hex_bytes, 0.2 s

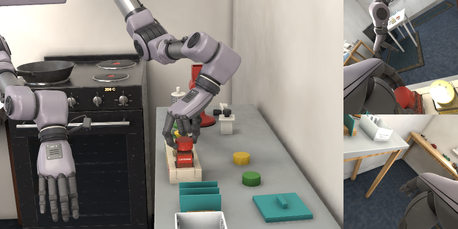R -244 492 946, 0 100 0, 28 0 -96, 96, tips 15 -12 123, 26 105 124, 5 106 125, -16 106 122, -40 102 103. L 20 414 1110, 0 100 1, 90 0 44, 42, tips 17 -18 125, 23 -74 125, 5 -75 125, -12 -42 56, -27 -39 51. Base. Camera 1352, -1 30 96, 100 2 0

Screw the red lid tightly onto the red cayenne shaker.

8008008008008008000008008008008008008008008008008008008008008008007FC7F17FC7FF8014C87DE7F783E8008077C78008007C980180080381380180380D800800800
